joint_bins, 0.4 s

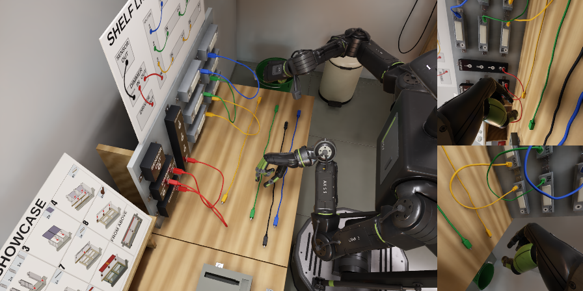R joints 73 59 -65 121 42 -102 30, 476 -334 128, -2 -56 -83, 99 10 -9, 11, tips 15 29 124, 15 65 125, 7 44 74, -10 41 66, -21 39 60. L joints 26 2 -52 125 -43 -109 -2, 435 88 84, 37 63 -68, -93 30 -23, 7, tips 15 -31 124, 15 -63 126, 7 -44 74, -10 -40 66, -22 -39 60. Torso joints 347. Base. Camera 365 675 1066, 20 -56 -80, -96 -28 -5

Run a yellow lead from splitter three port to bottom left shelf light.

112 119 94 141 70 109 166 28 128 128 128 128 128 128 128 128 128 128 128 128 128 128 128 128 130 152 112 135 110 119 20 128 128 128 128 128 128 128 128 128 128 128 128 128 128 128 128 128 128 128
